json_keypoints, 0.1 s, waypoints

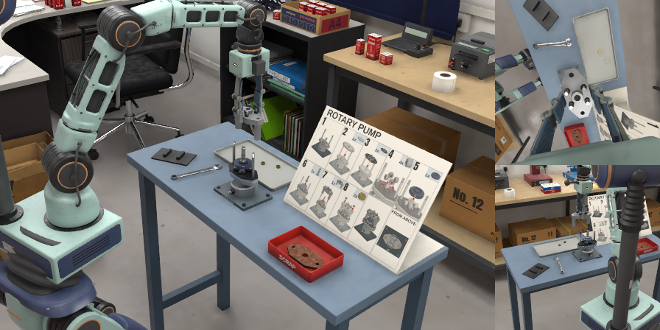R 511 -196 249, 1 1 -100, 97 -25 1, 53. Base. Camera -782 -1147 981, 70 52 -49, 60 -80 2
{"arm": {"points": [509.6, -196.6, 368.8, 475.3, -186.5, 248.5, 546.2, -205.1, 249.0]}, "base": [0.0, 0.0, 0.000]}

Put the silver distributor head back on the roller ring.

{"arm": {"points": [486.4, -194.8, 354.8, 456.8, -186.4, 234.8, 516.7, -201.2, 234.8]}, "base": [0.3, 0.6, 0.000]}
